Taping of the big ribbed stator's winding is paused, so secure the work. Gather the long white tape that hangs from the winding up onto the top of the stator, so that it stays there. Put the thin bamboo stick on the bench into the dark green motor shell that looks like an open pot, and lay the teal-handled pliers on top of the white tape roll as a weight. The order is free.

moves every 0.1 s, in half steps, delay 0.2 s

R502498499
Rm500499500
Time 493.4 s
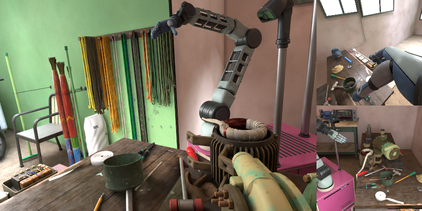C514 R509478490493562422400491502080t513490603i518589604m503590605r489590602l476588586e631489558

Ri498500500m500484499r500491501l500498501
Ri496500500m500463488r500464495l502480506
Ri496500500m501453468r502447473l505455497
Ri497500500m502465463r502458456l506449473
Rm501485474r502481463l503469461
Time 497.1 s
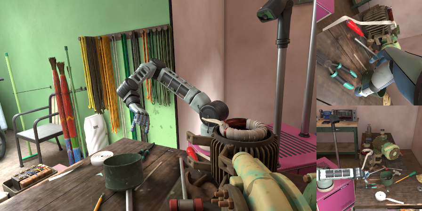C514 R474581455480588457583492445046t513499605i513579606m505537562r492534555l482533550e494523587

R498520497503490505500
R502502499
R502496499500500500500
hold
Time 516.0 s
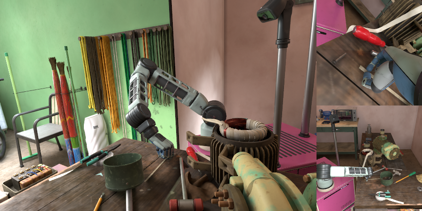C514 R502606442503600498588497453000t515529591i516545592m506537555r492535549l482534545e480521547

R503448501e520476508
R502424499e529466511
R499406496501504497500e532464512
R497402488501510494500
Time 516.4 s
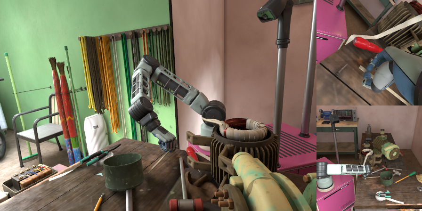C514 R504598444503600498588497453000t515529591i516545592m506537555r492535549l482534545e484517552

R493406478502518489500
R489418469503526483500
R487436463503530483500
R487448463503532483500
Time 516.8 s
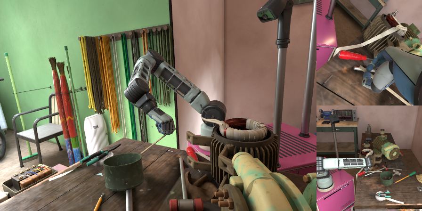C514 R503578441509600499583492444000t515529591i516545592m506537555r492535549l482534545e490510554

R486458466503532483500
R486464466503532483500
R485468464502532482500
R485468464502532482500
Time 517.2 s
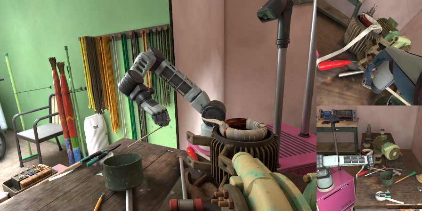C514 R500567433521598498566484426000t515529591i516545592m506537555r492535549l482534545e493507551

R485468464503534483500e515482487
R488470465503532483500e517480486
R486470466503532483500
R486470466503532483500
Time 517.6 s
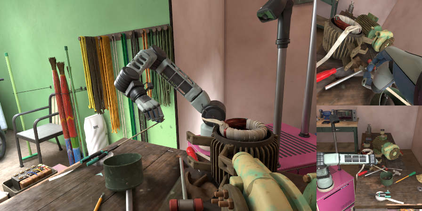C514 R497560425533594494543479412000t515529591i516545592m506537555r492535549l482534545e494504549

R488468465502532484500
R488468465500532483500
R488470467502532482500
R486472466503532483500
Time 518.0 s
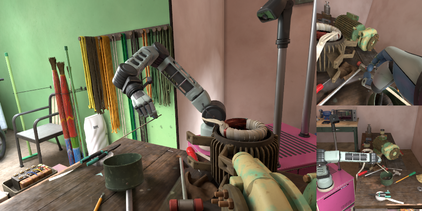C514 R494554417543590487518478404000t515529591i516545592m506537555r492535549l482534545e498501545

R486474466503532483500
R488474465503532483500
R488480467503532483500
R489482466503532483500
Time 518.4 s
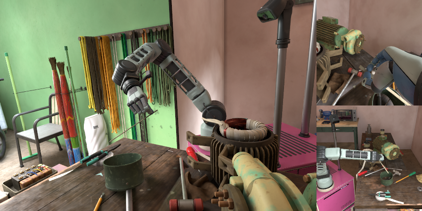C514 R491548409550584478492480402000t515529591i516545592m506537555r492535549l482534545e502497542

R488488467503532483500
R489490466502532484500t500505497
R488494467502534484500
R489500466503532483500e529480468
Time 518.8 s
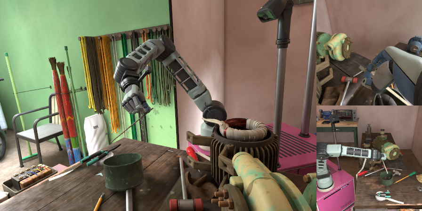C514 R488545401554578468466485407000t515529591i516545592m506537555r492535549l482534545e506493537

R489504466503532483500
R489506466503532483500
R489510466503534483500e495504482
R490510468503532483500e468522495
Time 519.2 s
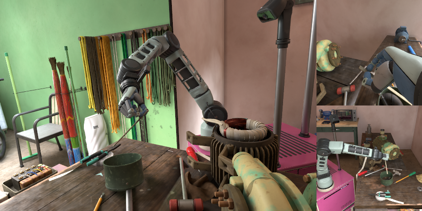C514 R485545393555571456443493418000t515529590i516545592m506537555r492535549l482534545e512489530

R491508472503526486500e458528502
R495502479500520490500e465524502
R498500489e479514502
R501498497499504498500e494504502
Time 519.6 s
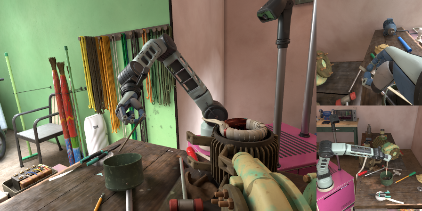C514 R483548386552567447427503431000t514529590i516545592m506537555r492535549l482534545e507492528

hold
hold
R504520495503500501500e472522502
R503544491504500502500e442546503
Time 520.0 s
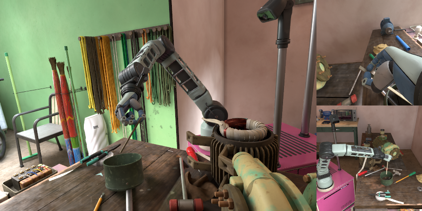C514 R482548386552566445425503434000t514529590i516545592m506537555r492535549l482534545e505494528

R498564494e428560505
R493574500502500503500e430566507
R485576513e447554511
R478566525
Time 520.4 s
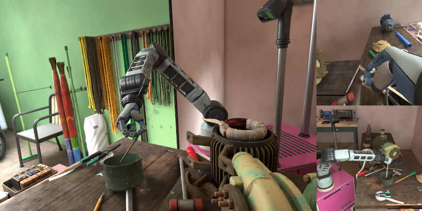C514 R482559384551567446425504434000t514529590i516545592m506537555r492535549l482534545e495502529

R478548525
R483534518
R489522512
R494512509
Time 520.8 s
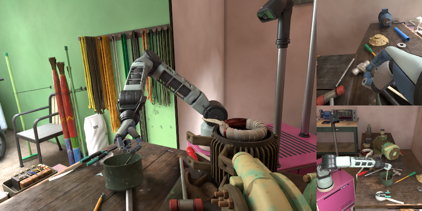C514 R477572388550568446425504434000t514529590i516545592m506537555r492535549l482534545e487511532

hold
R501500502
hold
hold
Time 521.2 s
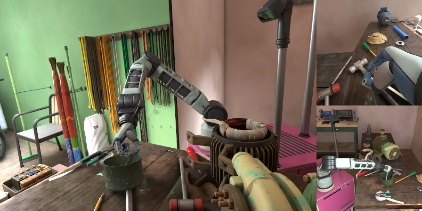C514 R476575390550568446425504434000t514529590i516545592m506537555r492535549l482534545e486512533

Rt500503499i501497499
Rt500501500i500499500
Rt500499500i500501500
Rt500497500i499502500
Rt500496500i499504500
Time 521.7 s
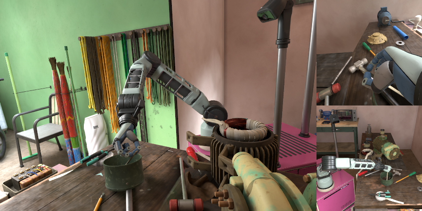C514 R476575390550568446425504434000t514529590i516545592m506537555r492535549l482534545e486512533

Rt499490500i498513499m500500502r500499502l500500501
Rt499491499i498514499r500498503
Rt500493500m500500505r500498503l500500501
Rm500500505r500499503l500500501
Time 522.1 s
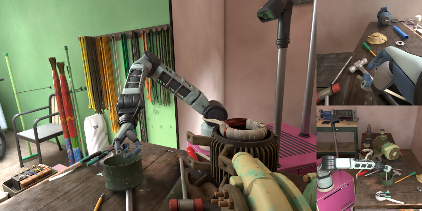C514 R476575390550568446425504434010t514522590i515554592m506537556r492535550l482534545e486512533

Ri500502500l500500501
Rm500500502l500500501
Rr500500501l500500501
R501494502r500501502l501499503
R491474511
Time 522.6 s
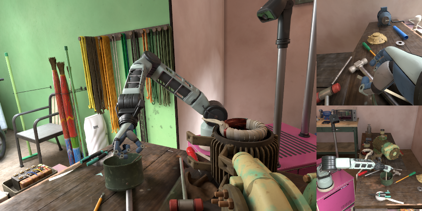C514 R476574390550568446425504434019t514517590i514561591m506537562r492533554l482534547e486512533

R485452525503500501500
R497440546507504503500
R521440560512506507500
R556456568518508512500
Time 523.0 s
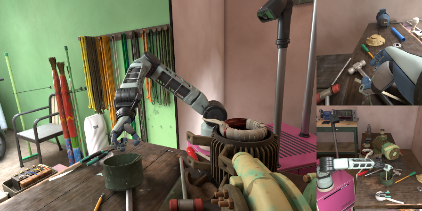C514 R474568394550569447425504434019t514517590i514561591m506537562r492534556l482533550e485513537

R579480567522510514500
R591488567525512515500e641398516
R592492568525512515500
R591492567525512515500
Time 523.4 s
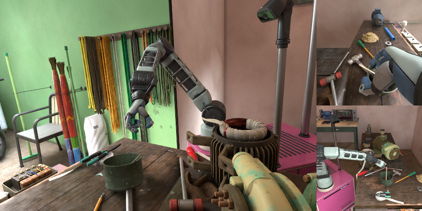C514 R486560409540579454420505441019t514517590i514561591m506537562r492534556l482533550e505495545

R593494565526512514500e626448519
R593500565526512514500e598470530
R593504565525512515500e578482534
R592516558526512516500e574484520
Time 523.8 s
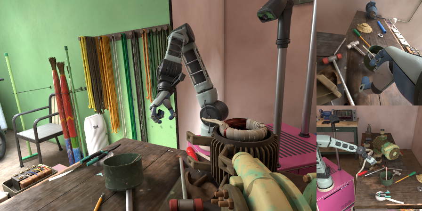C514 R505560424526590466414506450019t514517590i514561591m506537562r492534556l482533550e536479548

R590534550527512515500
R583558538526512514500
R574574524523510513500
R567586513521510513500
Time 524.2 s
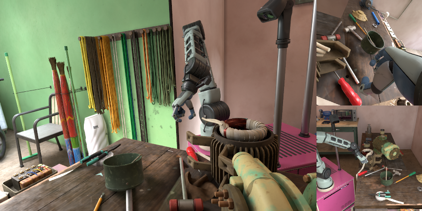C514 R523566437513598482409504459019t514517590i514561591m506537562r492534556l482533550e552475552

R558590507518510512500
R547578505516506509500
R536562503512504507500
R520532501507504503500
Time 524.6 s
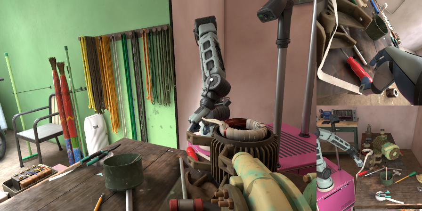C514 R536585440502600496406501467019t514517590i514561591m506537562r492534556l482533550e565472536

hold
R503498501500500500500
hold
hold
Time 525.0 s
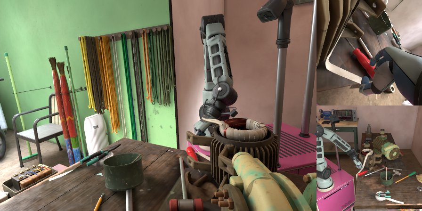C514 R540591440500600500405500469019t514517590i514561591m506537562r492534556l482533550e571471525

R506518498500496500500t500501500
R509540496500494500500t500503499i500497499r500500499
R509550496500494500500t500502500i500498500r499500500
R508548497500494500500t500502500i500498500r500500499
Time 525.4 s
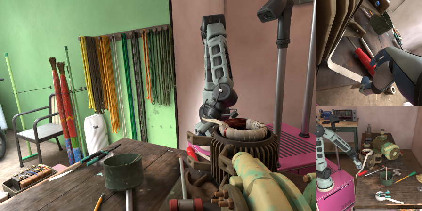C514 R541594440500600500406500467018t514518590i514561591m506537562r492534556l482533550e572471524

R504540499t500499501i500501501r500500501
R503530501t500499500i500500501e526508463
R501518502
hold
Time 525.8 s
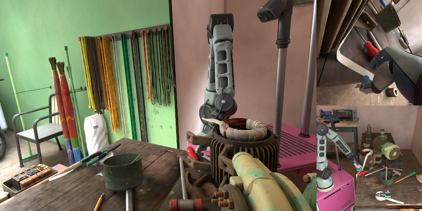C514 R542602439500600501407500464016t514519590i514559591m506537562r492534555l482533550e578473513

Rr500500499
hold
hold
R502502499
R502508499t500501500
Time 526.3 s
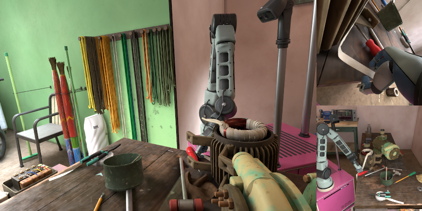C514 R542605439500600501407500464017t514518590i514559592m506537562r492534555l482533550e580473510

R500510500
R501498502
Ri500501501
hold
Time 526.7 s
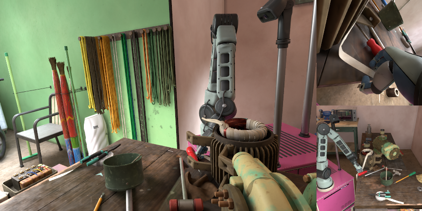C514 R542606439500600500407500464016t514519590i514559591m506537562r492534555l482533550e581474508

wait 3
Rt500501500i500498500
Rt500505500i500495500
hold
Ri500495500
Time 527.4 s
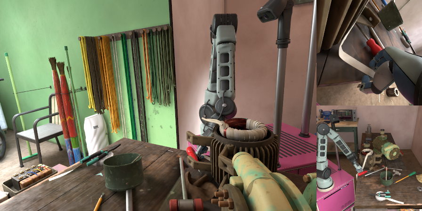C514 R542606439500600500407500464015t514520590i514558592m506537562r492534555l482533550e581474509

Ri501495500
Rt500501500i500495500
Rt500502500i500495500
Rt501503500i501495500
